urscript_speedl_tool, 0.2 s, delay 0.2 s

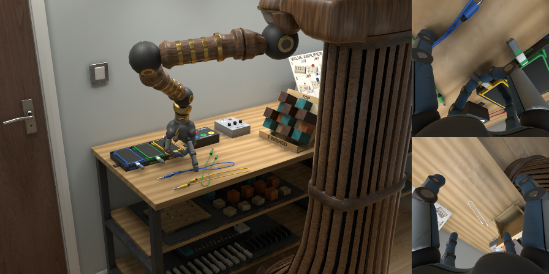R 673 654 2332, 0 100 0, -83 0 -55, 195, tips 0 -110 179, 109 0 179, 0 109 179, -109 0 179. L -120 912 1933, -8 99 12, -82 0 -57, 5, tips 0 12 162, 127 0 171, 7 -13 162, -120 0 175. Base. Camera 938, 0 39 92, 100 1 0

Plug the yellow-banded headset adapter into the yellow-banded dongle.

speedl(in_tool([-0.004, 0.000, 0.001, 0.00, 0.00, 0.00]), a=5) # right
rq_move(0) # right
set_thumb([0.000, 0.000, 0.000]) # right
set_index([0.000, 0.000, 0.000]) # right
set_middle([0.000, 0.000, 0.000]) # right
set_ring([0.000, 0.000, 0.000]) # right
speedl(in_tool([0.001, -0.003, 0.000, 0.00, 0.00, 0.00]), a=5) # left
rq_move(242) # left
set_thumb([0.000, 0.130, 0.080]) # left
set_index([0.090, 0.000, -0.065]) # left
set_middle([-0.001, -0.170, 0.130]) # left
set_ring([-0.058, 0.001, -0.038]) # left
set_base([0.002, 0.000, 0.00])
